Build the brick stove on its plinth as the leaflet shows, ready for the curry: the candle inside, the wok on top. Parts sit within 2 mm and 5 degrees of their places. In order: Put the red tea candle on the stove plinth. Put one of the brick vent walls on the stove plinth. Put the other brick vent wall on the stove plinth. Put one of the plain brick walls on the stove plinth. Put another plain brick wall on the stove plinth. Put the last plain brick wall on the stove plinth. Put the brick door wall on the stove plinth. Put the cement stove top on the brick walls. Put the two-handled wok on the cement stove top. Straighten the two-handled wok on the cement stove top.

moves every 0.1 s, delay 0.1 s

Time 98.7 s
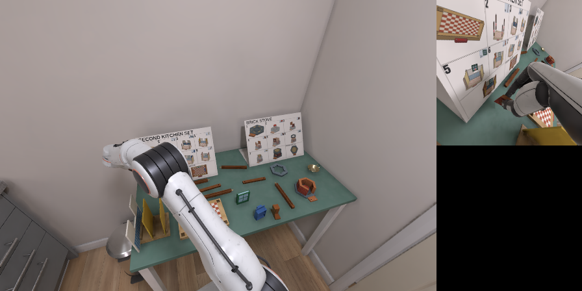C538 R427668403499600500586501551000t521554676i523582678m509563591r486559580l469559573e474558318

R546475512499489500500
R548478512498489500500
R550481512498489500500
R550483511498489500500
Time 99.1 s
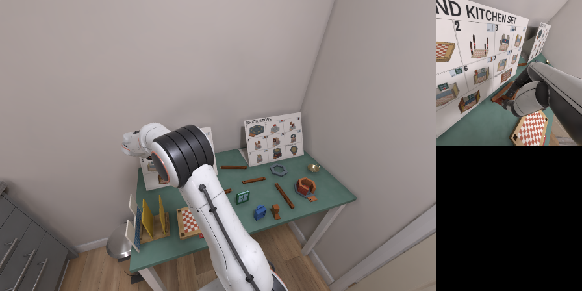C538 R447657408499600497576503565000t521554676i523582678m509564589r486560580l469559572e489546313

R551484510498489501500
R551485509498489501500
R552486508499490501500
R552488508499490501500
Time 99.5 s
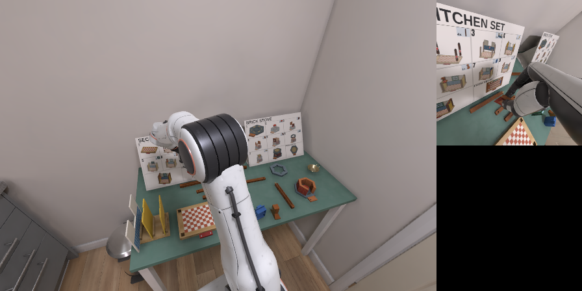C538 R469651412498600493563507577000t521554676i523582678m509564589r486560580l469559572e502539307

R553488507499490501500
R552489505500490502500
R553490504500490502500
R553491503500491501500
